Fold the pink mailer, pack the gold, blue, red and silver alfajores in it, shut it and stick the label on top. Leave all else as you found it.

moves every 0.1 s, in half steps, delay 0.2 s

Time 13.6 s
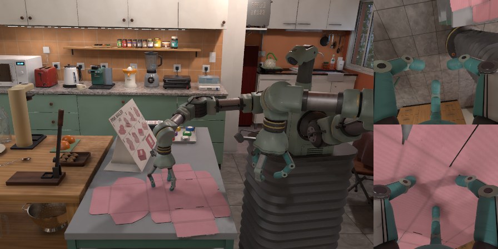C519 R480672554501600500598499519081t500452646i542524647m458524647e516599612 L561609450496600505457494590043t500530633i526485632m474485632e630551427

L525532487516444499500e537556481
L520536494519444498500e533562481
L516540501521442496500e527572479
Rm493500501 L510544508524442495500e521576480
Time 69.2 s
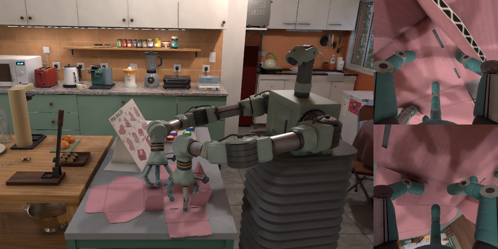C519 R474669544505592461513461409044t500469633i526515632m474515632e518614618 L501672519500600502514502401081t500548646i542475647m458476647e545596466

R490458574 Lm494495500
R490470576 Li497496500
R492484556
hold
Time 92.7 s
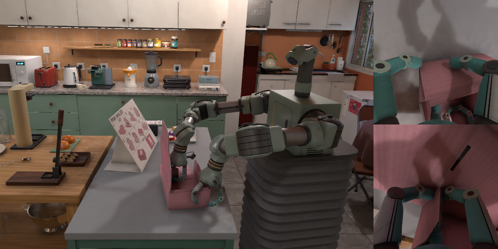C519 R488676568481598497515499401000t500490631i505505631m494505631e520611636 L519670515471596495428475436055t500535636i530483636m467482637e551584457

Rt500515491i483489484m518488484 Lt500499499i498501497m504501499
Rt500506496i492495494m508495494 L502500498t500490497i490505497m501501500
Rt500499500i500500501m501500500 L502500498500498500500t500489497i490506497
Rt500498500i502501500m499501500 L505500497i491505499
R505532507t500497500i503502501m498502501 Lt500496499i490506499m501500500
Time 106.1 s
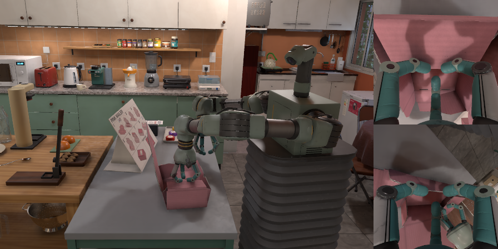C519 R524647578506587451516451414032t500476633i521512633m480512632e539612673 L501658534499600499423498436022t500519632i517491631m483490632e541579479

R415498469542506523500
R415498469542506523500
R414504471539506521500
R414512471535506518500
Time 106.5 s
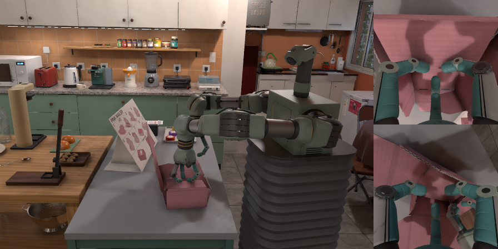C519 R509648574494596472518473405036t500474633i522513633m477513632e528605660 L501658534499600499423499436024t500520632i517490632m483490633e541579479

R416522474530506513500
R423530477525504507500
R446540484517502506500 Li504498504
R473550492
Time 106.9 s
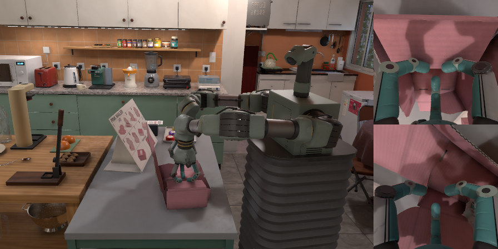C519 R494651570485598491517494402036t500474633i522513633m477513632e520597644 L501658534499600499423499436024t500520633i517490632m483490633e541579479

R493556496
R500554498
R502538498 Li505499504
hold
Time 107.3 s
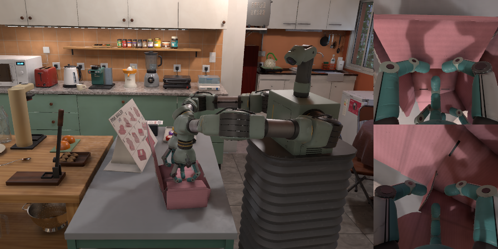C519 R489658569483599497516500401036t500474633i522513633m477513632e518599638 L501658534499600499423499436024t500520633i517490633m483490633e541579479

hold
Lt500504503
hold
hold
hold
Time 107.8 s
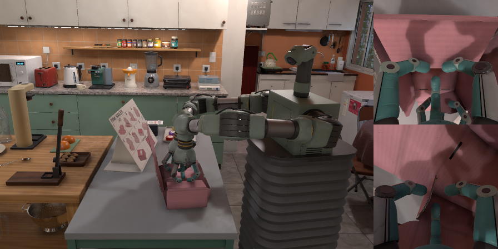C519 R489663569483598497516500401036t500474633i522513633m477513632e519603638 L501658534499600499423499436024t500521633i517490633m483490633e541579479

Lt500503503
R501498494
R499498494 Li505499503
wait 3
R502508500500502500500t500506500i496498500m503498500 Lt500503502
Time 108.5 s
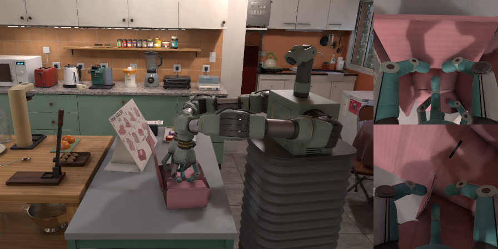C519 R489663568483598497516500401036t500474633i522513633m477513632e519603637 L501658534499600499423499436024t500520633i517490633m483490633e541579479

R502520502t500507500m504498500
R501530504i496497500m504498500
R502530502t500504500i496497500m504498500
R502524502i496497500m504498500 Lt500502502
R502520500t500503500i495498500m504498500
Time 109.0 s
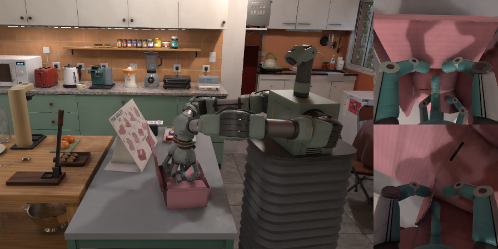C519 R489666569483598497515500401026t500481633i518510633m481511632e519605637 L501658534499600499423499436024t500520633i517490633m483490633e541579479

R502510502t500504500i495498500m504497500 Li505500503
Rt500504500i495498500m504497500
Rt500504500i496497500m504497500
R502498500t500504500i496497500m504498500
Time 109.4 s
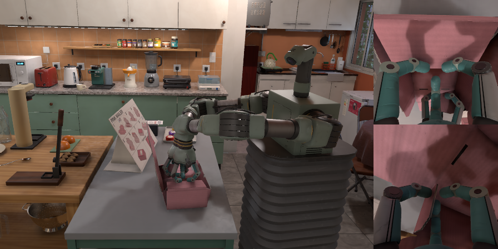C519 R488670569483598497515500401016t500484633i513508633m485509632e519607638 L501658534499600499424499436024t500520633i517490633m483490633e541579479

Rt500505500i495497500m504498500
R502498500t500505500i495497500m504498500
Rt500500499i500500499m504498500
Ri501500499m505497500 Lt500501501
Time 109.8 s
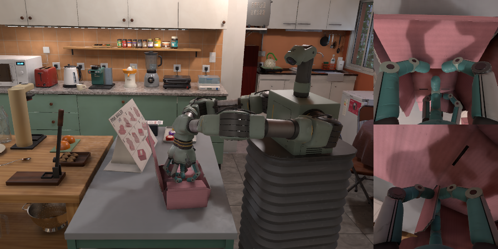C519 R488670570483598497515500401006t500489633i509505633m490506633e519607638 L501658534499600499424499436024t500520633i517490633m483490633e541579479

R504504501
R506508499t500501499i500499499 Li505501502
R508512500t500508495i491494493m508495492
R508512500t500514490i483490485m515490484
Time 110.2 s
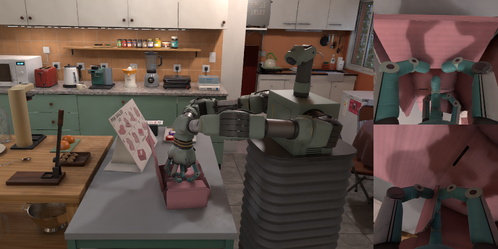C519 R489670570483598497515500401004t500488633i509505633m494505633e519608638 L501658534499600499424499436024t500520633i517490633m483490633e541579479

R508512500t500518486i479488479m520487477
R508514500t500517487i480488480m519487479
R506516499t500516488
R506522499 Li504500503
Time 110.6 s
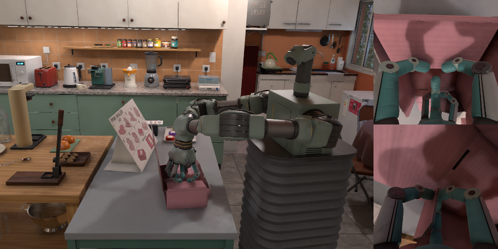C519 R489672570483598497516499401001t500490631i506505631m495505631e520609639 L501658534499600499423499436024t500520633i518490632m483490633e541579479

R504528501
R504532501
R503540503m518487480
R503544503503500497500 Lt500500501i504499503
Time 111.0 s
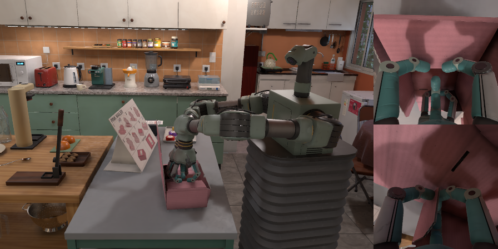C519 R490673570482598496516499401001t500490631i506505631m495505631e520610639 L501658533499600499424498436024t500521633i518491632m483490633e541579479

R503546503i481487481
R504536501m519487481 Li503498503
Rt500514492i481488483
hold
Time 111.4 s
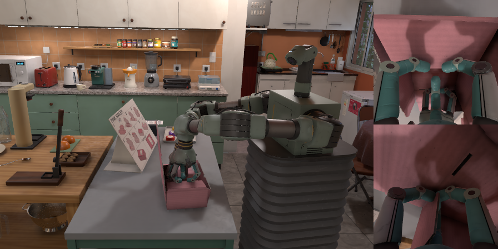C519 R490676570482598497516500401000t500492628i506504630m495504630e520612638 L501658533499600499424499436024t500520633i518491633m483490633e541579479

R503530503 Li503498503
hold
Li503497503
hold
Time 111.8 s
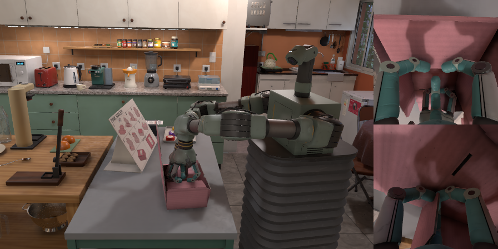C519 R490676570482598497516499401000t500492628i506504630m495504630e520612638 L501658533499600499423498436024t500520633i518491633m483490633e541579479

R503524503t500507496i490494492m511493492
R504514501t500499500i499500500m501500500 Lt500500501
R504506501t500499500i501501500m499500500 Lt500500501i503497503
R504496499t500498501i503501500m498501500 Lt500501500
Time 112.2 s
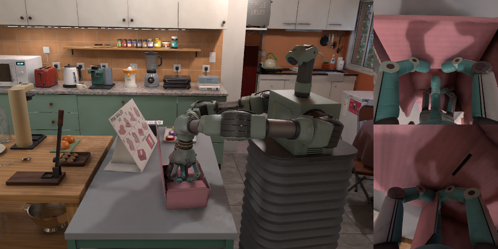C519 R490676570482598497516499401000t500491628i506504630m495504630e520612638 L501658533499600499423499436024t500520633i517491633m483490633e541579479

R505492497t500497500i504502500m497502500 Lt500501500
R505490497t500493502i509504502m493504501
R503484497t500491503i510504502m491504501
R499474496t500494503i507503502m493503502
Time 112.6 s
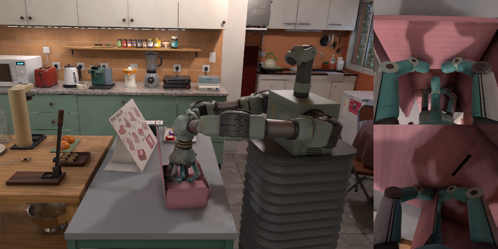C519 R490676570484599497516500401006t500487629i508506630m492506630e520612638 L501658533499600499424499436024t500519632i518490632m483490633e541579479

R497466497t500498502
R493460496i501501501 Lt500501501
R492458498
R490460498
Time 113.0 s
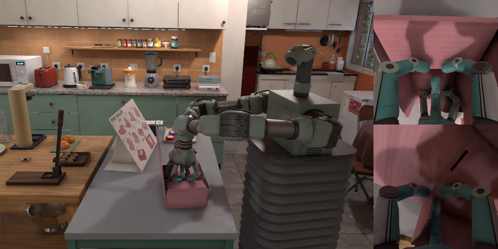C519 R490672569483599497516500401022t500481632i516509632m484509632e520610638 L501658533499600499424499436024t500520632i518490632m483490633e541579479

R494470499 Li502497504
R497482497
hold
Lt500501501
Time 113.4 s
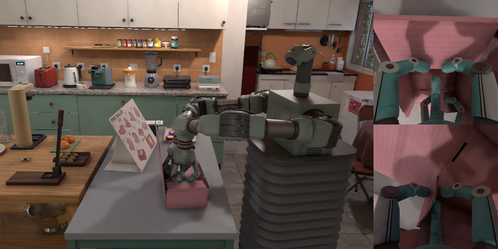C519 R488667569483599497516500401022t500481632i516510632m484509632e519606638 L501658533499600499424499436024t500520632i518490632m483490633e541579479

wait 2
R500498500t500505500i496498500m504498500
R500498502
Rt500505500i496497500m504498500
R502498502t500504500i496497500m504497500
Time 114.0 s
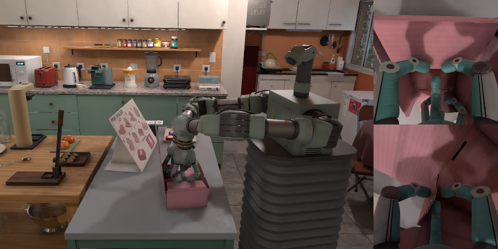C519 R488666569483599497516500401021t500482632i516509632m485509632e519605637 L501658533499600499423499436024t500520633i517490633m483490633e541579479

Rt500504500i496497500m504497500
R502498502t500504500i496498500m504497500
Rt500504500i496498500m504498500
Rt500499500i500501500m504497500 Lt500502500
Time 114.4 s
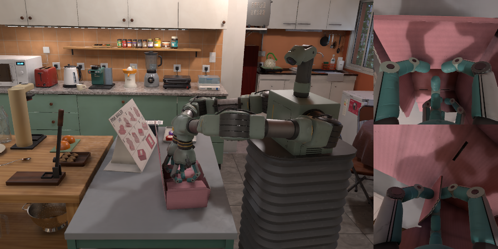C519 R488666569483599497516500401009t500488632i511506632m490506632e519605638 L501658533499600499423499436024t500520633i517490633m483490633e541579479

Ri501500500m505497500
Rt500501499i500499499m503498499
Rt500508495i491494493m508495492
Rt500515490i483490485m515490484 Lt500500501i503497503
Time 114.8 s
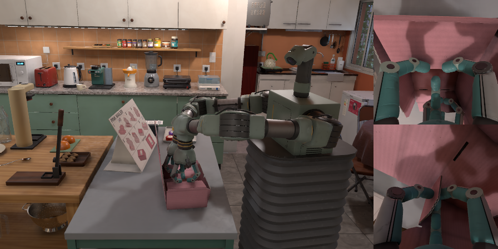C519 R488666569483599497516500401005t500488633i509506633m494505634e519605638 L501658533499600499424499436024t500521633i517490633m483490633e541579479

R506502501t500518486i478488479m519487477
R510506500i480488480m519487479 Lt500499501
R514510501t500517487
R516514501
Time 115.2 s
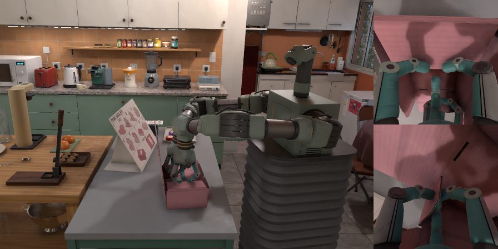C519 R488666570483599497516500401001t500490632i506505631m495505632e519605638 L501658533499600499424499436024t500521633i517490633m483490633e541579479

R516518503 Li503498503
R516522503
R514532503
R514542503i481487481e503522497 Li503499503
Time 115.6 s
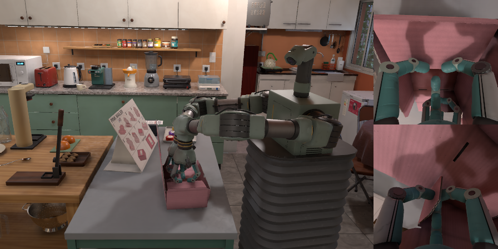C519 R488667570482598497516500401000t500490632i506505631m495505631e519606639 L501658533499600499424499436024t500520633i517489633m483490633e541579479

R514554503e503528495
R514560503
R512560503
R510556502t500516489m519486480
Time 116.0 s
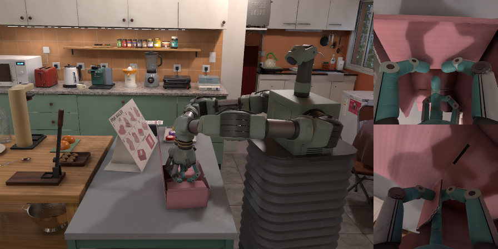C519 R489670570482598497515500401001t500491631i506506631m495506631e519607639 L501658533499600499424499436024t500520633i517490633m483490633e541579479

R508554502
R508550502 Lt500501500i503499503
R508544502
R506540501
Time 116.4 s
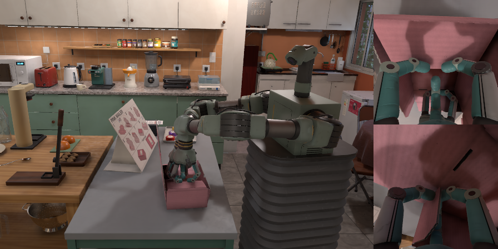C519 R489674570482598497515500401001t500491630i506506631m495506631e520610638 L501658533499600499424499436024t500520633i517490633m483490633e541579479

R505530503m519488481
Rt500514491 Lt500499500
R505530503
Li504498503
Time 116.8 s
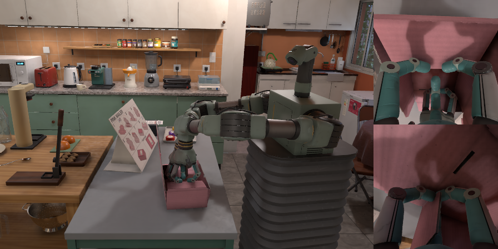C519 R490676569482598497516499401000t500492629i506504630m495504630e520611638 L501658533499600499424499436024t500520633i517490633m483490633e541579479

Rm519488482
hold
L501496496t500510501i512493502m493496500
L501482496t500514500i516491502m491495500
L501462496t500515500i517490502
L503444497t500506500i513493501
L502428498t500499500
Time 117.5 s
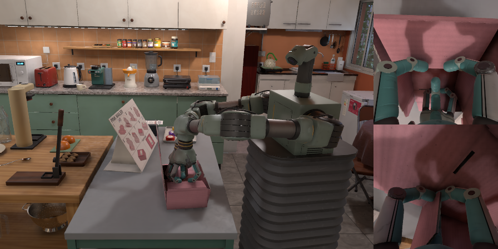C519 R490676569482598496516499401000t500492629i506504630m495504630e520611638 L501657533499600499424499436036t500527633i523487633m478488633e541579479

L502418498i497502499
L505420487504496499500t500497500i492504499
L512432466511490498500
L522452437519484498500i495503499
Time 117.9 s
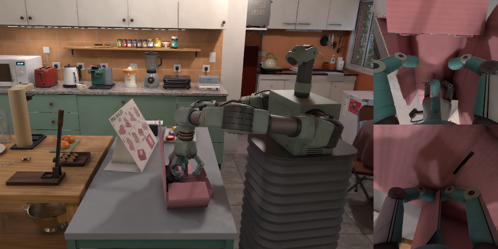C519 R490676569483598496516499401000t500492629i505504630m494504630e520612638 L502647533499600499424498436051t500532633i535480634m474485633e543572478

L531470413528478496500
L539482396534474495500
L541488388536470495500
L543490387536470495500
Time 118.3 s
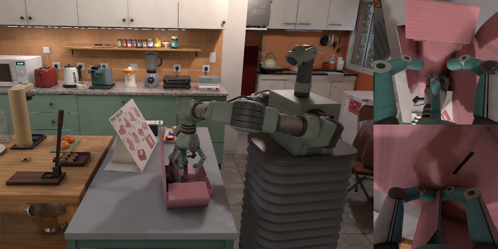C519 R490676569483598496516499401000t500492629i505504630m494504630e520612638 L505637525499600508429505430045t500530633i527485633m474485633e549568466

L543490388536470495500
L543490388536470495500
L542490390536470495500
L542492392536470495500
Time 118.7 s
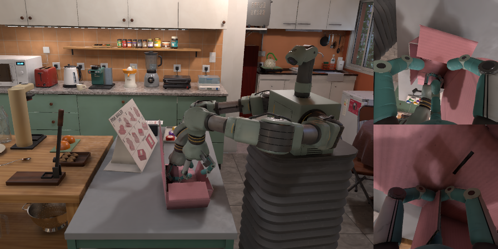C519 R490676569483598496516499401000t500492629i505504630m494504630e520612638 L512636507498596528442522422044t500530633i527485633m474485633e565575443

L539496398534472495500
L530518418528478496500
L518550453
L508560483e519526490
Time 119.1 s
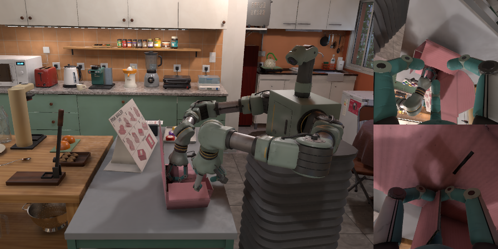C519 R490676569483598496516499401000t500491629i505504630m494504630e520612638 L519634489494588547456540419044t500530633i527485633m474485633e584583428

L500544500
hold
hold
hold
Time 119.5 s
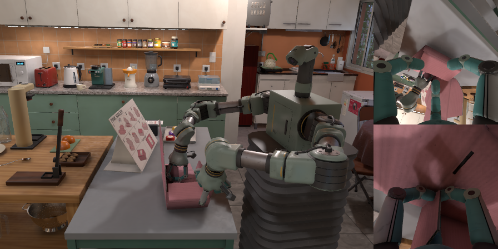C519 R490676569483598496516499401000t500491629i505504630m494504630e520612638 L521641483492584553461547420044t500530633i527485633m474485633e590588425

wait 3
L501498504
hold
hold
L500498502
hold
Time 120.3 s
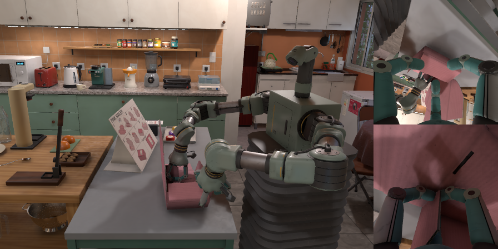C519 R490676569483598496516499401000t500491629i505504630m494504630e520612638 L521643483492585553461546420044t500530633i527485633m474485633e590588425

hold
L503520533502500511500t500505504i508495509m491495509
L506540565504500521500t500513512i511493512m488493512
L511558590504500529500t500516513
L510560596503500531500i508495506m492495506
L504558593503500523500
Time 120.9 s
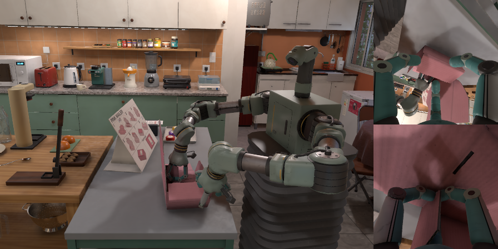C519 R490676569483598496516499401000t500491629i505504630m494504630e520612638 L521647489486583554458544421064t500539641i535480642m465480642e591590424

L498554585505500515500
L498542573507502516500
L503528562511502525500
L507518555514504528500
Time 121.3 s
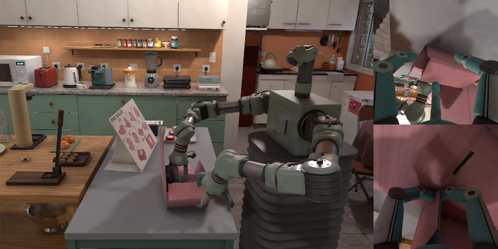C519 R490676569483598496516499401000t500491629i505504630m494504630e520612638 L522655502476580555453540421078t500547647i541476646m459476646e588596425

L507514551517506524500
L503498542517506516500m502501501
L501484535516506510500
L497482524513504505500
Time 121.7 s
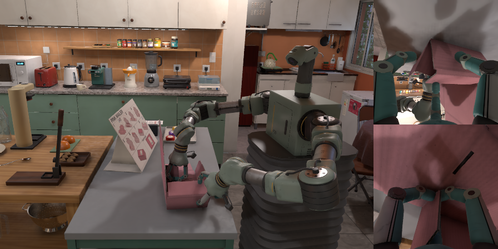C519 R490676569483598496516499401000t500491629i505504630m494504630e520612638 L522659513466571562445539426079t500547647i541476646m458476646e588602426

L494488517508502500500
L478494507504502493500e475494513
L461496502503500488500m500499500e463490519
L453496498501500486500
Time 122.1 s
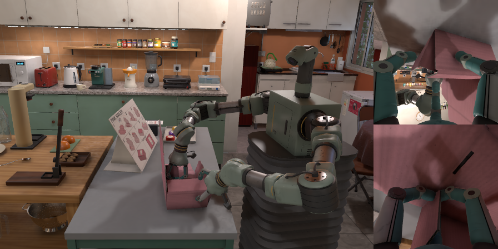C519 R490676569483598496516499401000t500491629i505504630m494504630e520612638 L522657517466566568443542430079t500548647i541476646m459477647e588605426

L457498499503500488500t500498500
L473498500
L485498501i498502501
hold
